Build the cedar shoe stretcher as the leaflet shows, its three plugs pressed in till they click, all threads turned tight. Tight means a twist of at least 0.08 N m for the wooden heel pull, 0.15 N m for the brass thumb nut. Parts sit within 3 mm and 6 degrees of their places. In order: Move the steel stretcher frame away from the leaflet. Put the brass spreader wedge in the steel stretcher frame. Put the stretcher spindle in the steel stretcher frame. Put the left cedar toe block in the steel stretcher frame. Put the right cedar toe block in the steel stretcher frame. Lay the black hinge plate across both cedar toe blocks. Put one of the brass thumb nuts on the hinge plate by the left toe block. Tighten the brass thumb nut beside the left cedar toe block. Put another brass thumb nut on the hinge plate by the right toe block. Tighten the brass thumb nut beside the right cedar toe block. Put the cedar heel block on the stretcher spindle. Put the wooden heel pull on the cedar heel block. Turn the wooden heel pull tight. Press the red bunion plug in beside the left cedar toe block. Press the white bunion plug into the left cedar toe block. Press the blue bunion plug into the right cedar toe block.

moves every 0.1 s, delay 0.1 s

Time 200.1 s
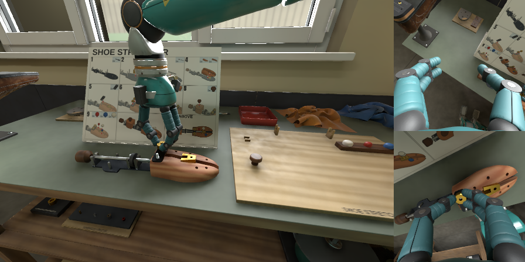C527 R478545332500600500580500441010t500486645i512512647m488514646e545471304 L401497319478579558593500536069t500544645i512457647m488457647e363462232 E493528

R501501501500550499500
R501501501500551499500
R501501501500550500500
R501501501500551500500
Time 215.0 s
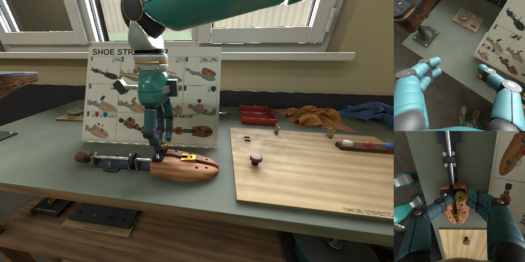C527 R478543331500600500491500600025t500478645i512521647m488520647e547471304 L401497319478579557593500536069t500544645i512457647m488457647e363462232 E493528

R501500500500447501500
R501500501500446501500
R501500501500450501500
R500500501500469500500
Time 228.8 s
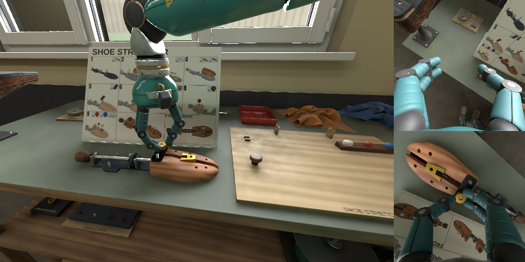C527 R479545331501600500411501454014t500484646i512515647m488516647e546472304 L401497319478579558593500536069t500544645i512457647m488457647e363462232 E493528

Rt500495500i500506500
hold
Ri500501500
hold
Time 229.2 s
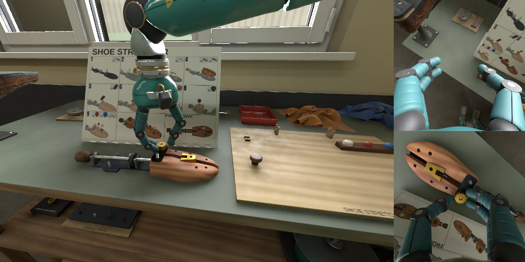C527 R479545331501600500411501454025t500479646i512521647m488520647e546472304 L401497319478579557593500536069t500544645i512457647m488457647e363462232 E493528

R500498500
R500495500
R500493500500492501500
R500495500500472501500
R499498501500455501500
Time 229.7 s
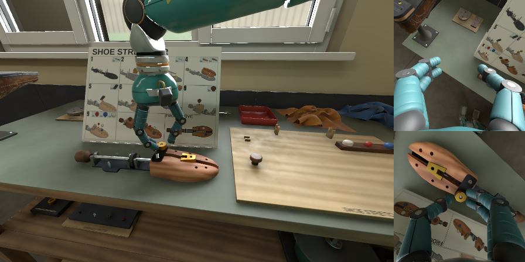C527 R479543331500600500417500445025t500479646i512520647m488520647e547471304 L401497319478579558593500536069t500544645i512457647m488457647e363462232 E493528

R499500501500449501500
R499501500500448500500
R499500500500448500500
R498500500500448501500
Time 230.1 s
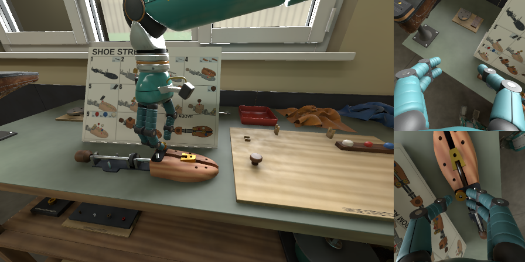C527 R478543332500600500478500403025t500479646i512520647m488520647e546471304 L401497319478579557593500536069t500544645i512457647m488457647e363462232 E493528

R499500500500448501500
R499500500500448501500
R499500500500448501500
R499500499500448501500
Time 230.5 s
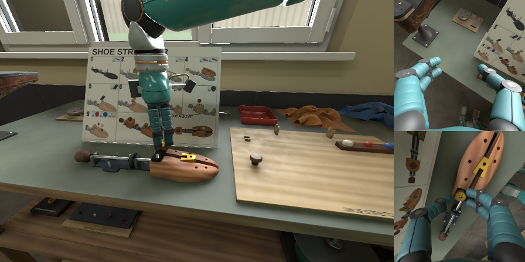C527 R478543332500600500554500416025t500479646i512520647m488520647e546471304 L401497319478579557593500536069t500544645i512457647m488457647e363462232 E493528

R500500499500448501500
R500500499500448501500
R500500499500448500500
R500500499500448501500
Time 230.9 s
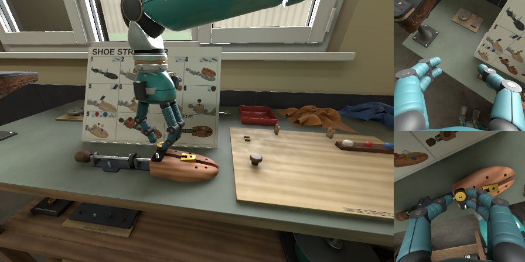C527 R478543331500600500598500478025t500479646i512520647m488520647e546471304 L401497319478579557593500536069t500544645i512457647m488457647e363462232 E493528

R500500499500448501500
R500500499500456501500
R500500500500476500500
R500500500
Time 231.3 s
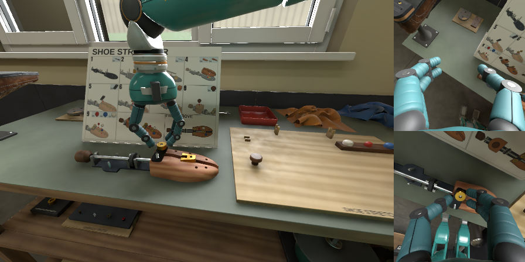C527 R478543331500600500589500545025t500479646i512520647m488520647e546471304 L401497319478579557593500536069t500544645i512457647m488457647e363462232 E493528

hold
hold
hold
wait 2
R500504501
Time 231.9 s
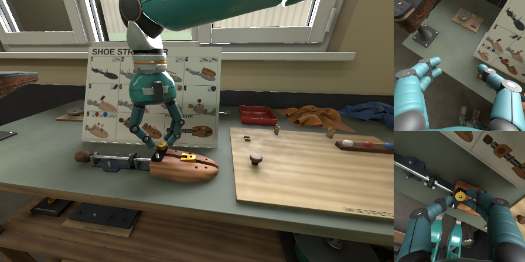C527 R478543331500600500589500546025t500479646i512520647m488520647e546471304 L401497319478579557593500536069t500544645i512457647m488457647e363462232 E493528

R501508501
hold
R500502500
Rt500504500i500495500m500496500
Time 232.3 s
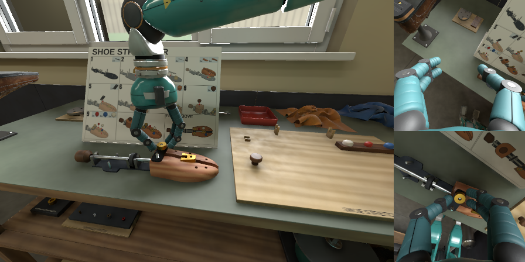C527 R478545331500600500589500546025t500479646i512520647m488520647e546473304 L401497319478579557593500536069t500544645i512457647m488457647e363462232 E493528

Rt500505500i500494500m500495500
Rt500505500i500494500m500495500
Rt500505500i500494500m500495500
Rt500505500i500494500m500495500
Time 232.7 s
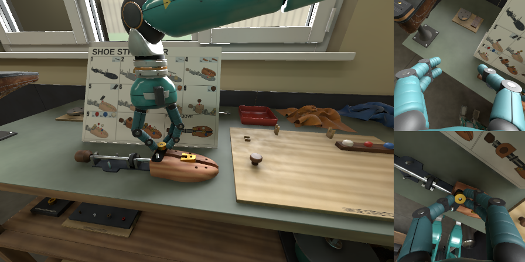C527 R478545331500600500589500546014t500483646i512515647m488515647e546473304 L401497319478579557593500536069t500544645i512457647m488457647e363462232 E493528

Rt500500499i500499500m500495500
Rt500507497i500494497m500495498
Rt500519491i500485493m500486494
Rt500530484i500477488m500479489
Rt500524488i500482492m500484492
hold
R500500500
R500502500500502500500
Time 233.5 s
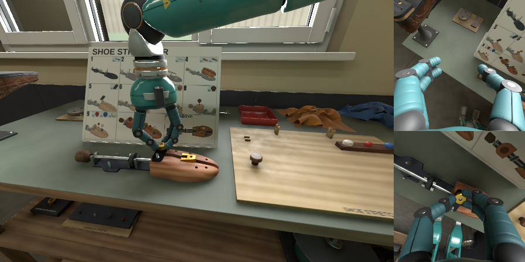C527 R478545331500600500589500546009t500486645i512512646m488512646e545473304 L401497319478579557593500536069t500544645i512457647m488457647e363462232 E493528

R500502501500516500500
R500502501500531500500
R500502501500538500500t500525486i500480491m500480491
R501501501500539499500t500528484i500478489m500478489
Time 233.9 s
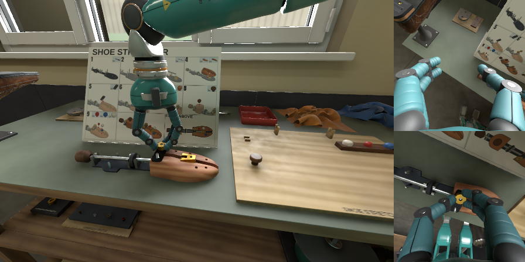C527 R478546331500600500598500518009t500486645i512512646m488513646e546473304 L401497319478579558593500536069t500544645i512457647m488457647e363462232 E493528

R501501501500539499500t500530482i500476488m500475488
R501501501500537499500
R501501501500523500500
R500501500500508500500
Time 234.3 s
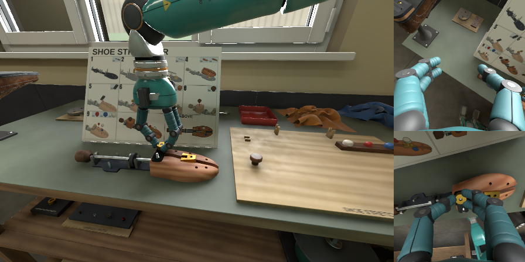C527 R478546331500600500594500465009t500486645i512511646m488513646e546473304 L401497319478579557593500536069t500544645i512457647m488457647e363462232 E493528

R500501500
R500501500500501500500
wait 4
Rt500516493i500487495m500486495
Rt500499500i500499500m500499500
Rt500499500i500501500m500501500
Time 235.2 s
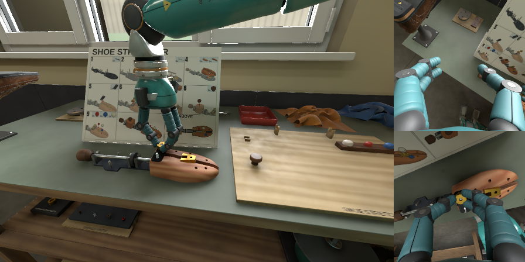C527 R478545332500600500593500463010t500486645i512512646m488514646e545473304 L401497319478579558593500536069t500544645i512457647m488457647e363462232 E493528

Rt500498500i500503500m500502500
Rt500498500i500504500m500503500
hold
Rm500502500
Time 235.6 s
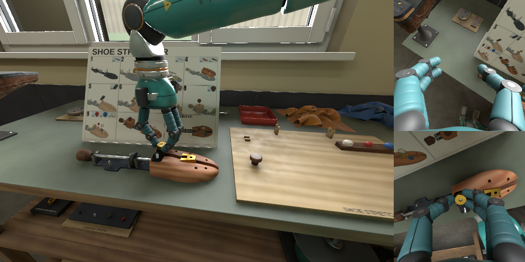C527 R478546332500600500593500462015t500483645i512514646m488516646e545473304 L401497319478579557593500536069t500544645i512457647m488457647e363462232 E493528

Rt500500499
Rm500502500
hold
Ri500500499
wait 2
R500496500
R500491500t500498500i500504500m500504500
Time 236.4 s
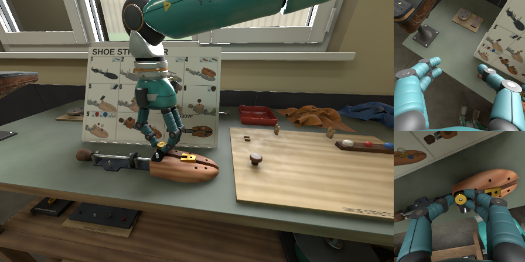C527 R478545331500600500593500462018t500482644i512516646m488518646e546473304 L401497319478579557593500536069t500544645i512457647m488457647e363462232 E493528

R500484500t500497501i500505500m500503500
R500480500t500495501i500506500m500504500
R500479501i500504501
R500480500i500502501
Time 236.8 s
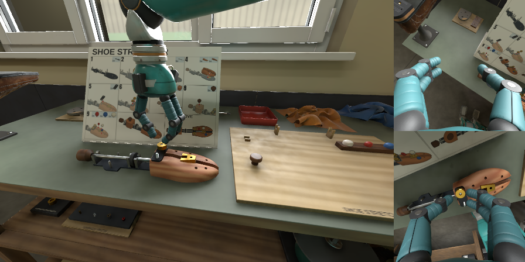C527 R478537331500600500593500462027t500478645i512522646m488522646e546469304 L401497319478579558593500536069t500544645i512457647m488457647e363462232 E493528

R500487500
Rt500499500
hold
hold
hold
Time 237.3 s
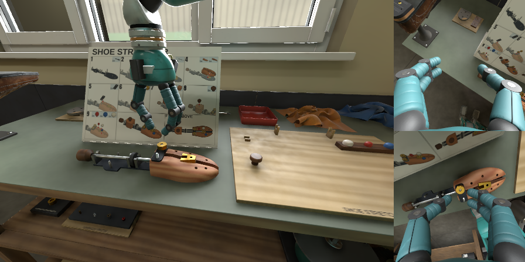C527 R478534331500600500593500462029t500477645i512523647m488523646e547467304 L401497319478579557593500536069t500544645i512457647m488457647e363462232 E493528

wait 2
R509493505t500498500i500501500m500501500
R521485511501502501500
R535484516505505503500
R546488519509506506500
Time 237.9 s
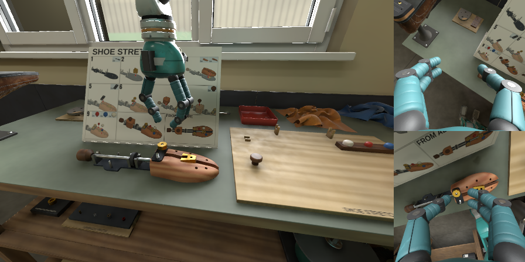C527 R486529336498600504591503459031t500475645i512523647m488524646e556464305 L401497319478579558593500536069t500544645i512457647m488457647e363462232 E493528

R551491519513507507500
R553493517515507507500
R553495514515507506500e560491485
R552497511515507505500e555492481
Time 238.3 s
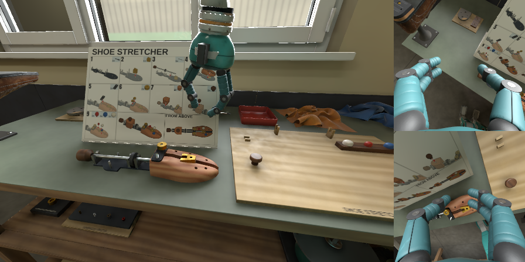C527 R509526343489596525585522453032t500475645i512524647m488524646e584460301 L401497319478579558593500536069t500544645i512457647m488457647e363462232 E493528

R554498509514508503500
R555499507513508502500
R556499505512508501500
R556500503511508500500
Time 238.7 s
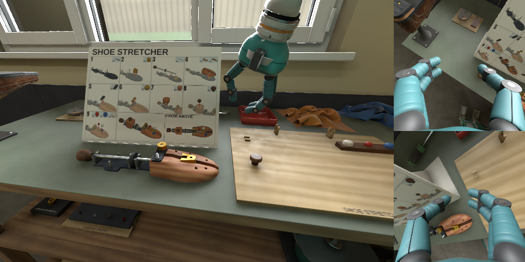C527 R533525347490588545578535449032t500475645i512524647m488524646e606459290 L401497319478579558593500536069t500544645i512457647m488457647e363462232 E493528

R557501500508508499500
R557501498505508498500e530491470
R557501495503508497500e526488470
R556502492500509496500
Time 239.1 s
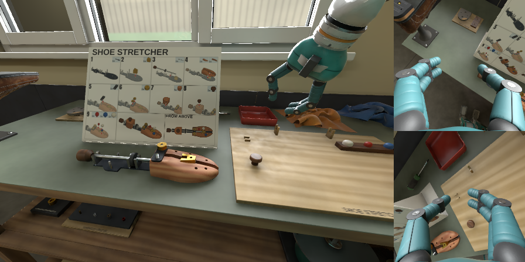C527 R558525346498584554573539443032t500475645i512524647m488524646e620455276 L401497319478579558593500536069t500544645i512457647m488457647e363462232 E493528

R556504488495509497500
R555503487492508498500
R554504485490508498500
R552505482487508499500
